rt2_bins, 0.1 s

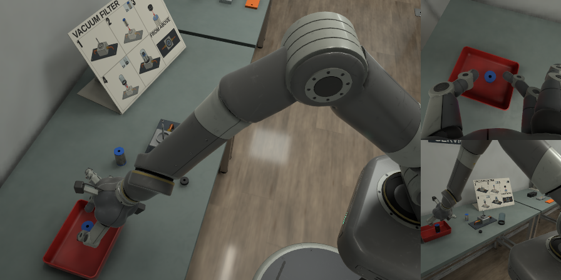R 699 333 91, 56 29 -77, 46 -89 0, 52, tips 0 -39 176, 30 122 159, 0 37 178, -30 125 157. Camera 277 574 936, 26 -57 -78, -88 -48 5

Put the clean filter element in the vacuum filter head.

0 130 118 134 127 130 125 168 128 128 128 128 128 128 128 128 128 128 128 128
